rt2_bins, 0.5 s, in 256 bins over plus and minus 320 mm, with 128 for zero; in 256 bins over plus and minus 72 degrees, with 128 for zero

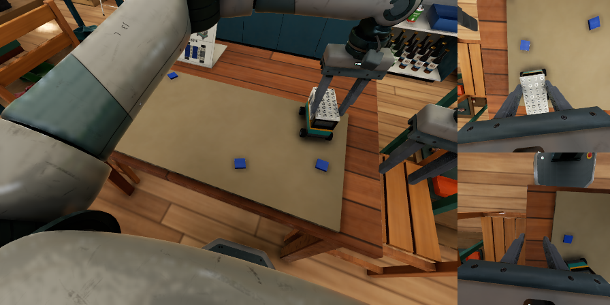R 424 -301 115, 0 0 -100, 19 98 0, 50. L 583 -141 121, 0 -1 -100, -11 99 -1, 63. Base. Camera 122 16 514, 52 15 -84, 27 -96 0

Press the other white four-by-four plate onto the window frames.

0 128 128 128 128 128 128 155 128 128 128 128 128 128 100 128 128 128
